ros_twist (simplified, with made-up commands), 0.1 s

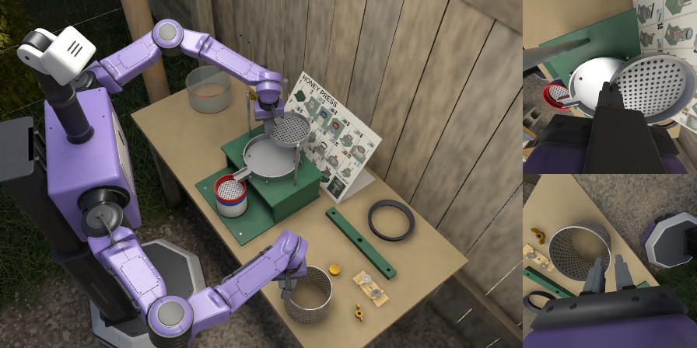R 479 -403 183, 0 0 -100, -98 21 0, 22. L 597 121 239, 0 1 -100, 99 -17 0, 4. Base. Camera 272 -870 1394, 17 57 -80, 95 -30 -1

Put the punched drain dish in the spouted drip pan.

right_twist: {linear: {x: 0.000, y: 0.000, z: 0.000}, angular: {x: 0.00, y: 0.00, z: 0.00}}
right_gripper: {position: 0.022}
left_twist: {linear: {x: -0.177, y: -0.089, z: -0.067}, angular: {x: 0.01, y: -0.02, z: -0.07}}
left_gripper: {position: 0.000}
cmd_vel: {linear: {x: 0.000, y: 0.000}, angular: {z: 0.00}}
